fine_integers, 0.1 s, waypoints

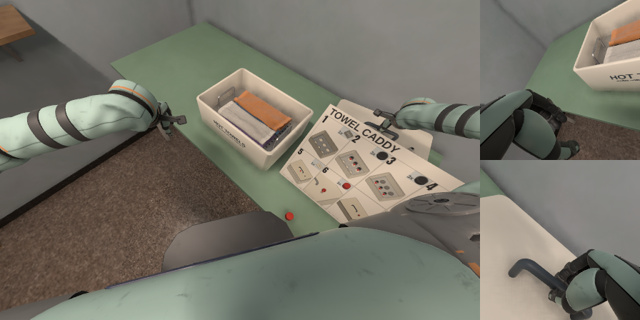R 385 -675 862, 0 0 -100, 54 -84 0, 0, tips 12 35 103, 18 47 105, 3 47 105. L 459 109 998, 0 1 -100, -100 0 0, 29, tips 13 -19 104, 18 -60 105, 3 -60 105. Base. Camera 98 -19 1404, 45 -12 -88, -22 -97 1
38486,-67467,86194,-30120,-8885,13,0,1163,3546,10258,1792,4713,10465,293,4749,10461,45928,10917,99751,-22195,22188,99,2855,1313,-1899,10416,1758,-6011,10487,337,-6018,10496,0,0,0

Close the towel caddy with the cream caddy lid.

38180,-67003,88481,-29925,-9467,-100,0,1606,6032,8868,1612,2604,9382,432,3943,9941,45847,11023,99783,-22163,22143,-106,2838,1305,-1912,10415,1753,-5994,10483,341,-6011,10498,-30,-51,13
